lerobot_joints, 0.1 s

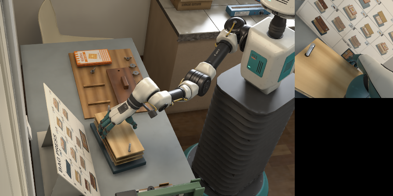R joints 69 -12 48 -23 -79 22, 737 -148 81, -3 -5 -100, 96 -28 -2, 96, tips 15 -22 118, 21 116 119, 4 116 119, -13 117 116, -27 108 100. Torso joints 242. Base. Camera 1468 654 1251, -55 -51 -67, -75 65 12
{"j1.pos": 69.5, "j2.pos": -12.3, "j3.pos": 48.5, "j4.pos": -23.2, "j5.pos": -78.8, "j6.pos": 22.3, "grip.pos": 100, "thumb_x.pos": 15.2, "thumb_y.pos": -22.3, "thumb_z.pos": 117.6, "index_x.pos": 20.9, "index_y.pos": 115.6, "index_z.pos": 118.5, "middle_x.pos": 4.1, "middle_y.pos": 116.4, "middle_z.pos": 119.3, "ring_x.pos": -12.6, "ring_y.pos": 116.7, "ring_z.pos": 115.7, "little_x.pos": -26.9, "little_y.pos": 107.6, "little_z.pos": 99.9, "t1.pos": 241.8, "forward.pos": 0.0, "left.pos": 0.0, "turn_left.pos": 0.0}

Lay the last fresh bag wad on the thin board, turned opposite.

{"j1.pos": 71.9, "j2.pos": -12.5, "j3.pos": 48.6, "j4.pos": -22.9, "j5.pos": -81.2, "j6.pos": 21.8, "grip.pos": 100, "thumb_x.pos": 15.3, "thumb_y.pos": -22.3, "thumb_z.pos": 117.6, "index_x.pos": 20.9, "index_y.pos": 115.5, "index_z.pos": 118.6, "middle_x.pos": 4.0, "middle_y.pos": 116.0, "middle_z.pos": 119.4, "ring_x.pos": -12.5, "ring_y.pos": 115.9, "ring_z.pos": 116.4, "little_x.pos": -27.7, "little_y.pos": 110.7, "little_z.pos": 97.3, "t1.pos": 241.9, "forward.pos": 0.1, "left.pos": 0.1, "turn_left.pos": 0.0}
